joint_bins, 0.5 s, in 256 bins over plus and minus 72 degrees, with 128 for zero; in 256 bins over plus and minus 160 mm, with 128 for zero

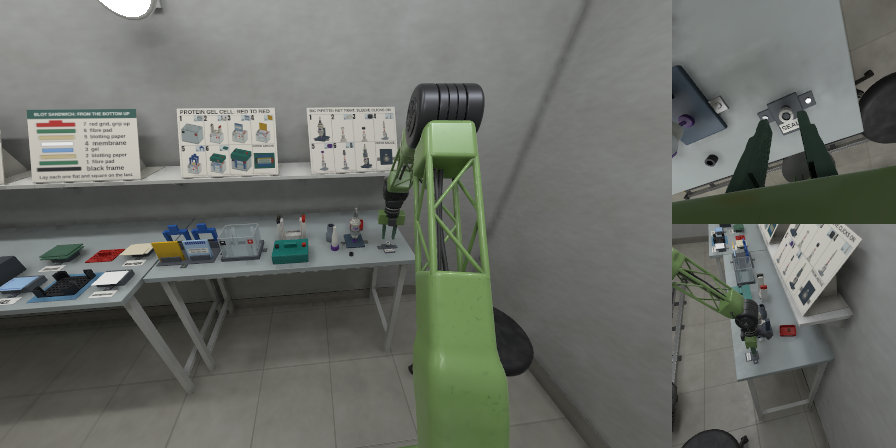R joints 10 38 99 0 43 -1, 862 -148 851, 1 0 -100, -17 -99 0, 33. Torso joints 503. Base. Camera 30 185 1448, 85 -9 -52, -11 -99 0

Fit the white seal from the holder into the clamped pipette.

128 128 128 128 127 129 82 128 128 128 128
